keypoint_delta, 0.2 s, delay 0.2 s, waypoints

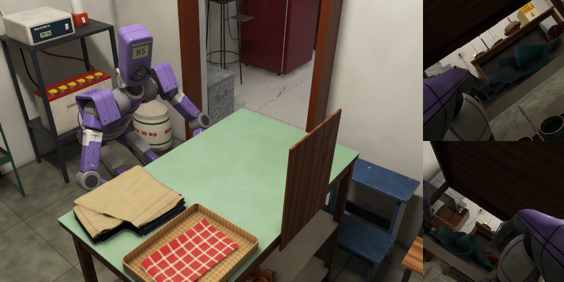R -168 1316 1450, 71 54 -46, 45 -84 -29, 50, tips 15 14 124, 21 79 125, 4 79 125, -12 80 122. L -1 1369 1529, 38 78 -50, -47 63 62, 96, tips 15 11 123, 21 -104 124, 4 -105 125, -12 -105 122. Base. Camera 1766, -1 54 84, 100 2 0

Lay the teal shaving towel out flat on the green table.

R500500500498504501503497499t500500500i500499500m500500500r500500500 L479502523505493494495507507t500500500i500514503m500500500r500500500 B500500500
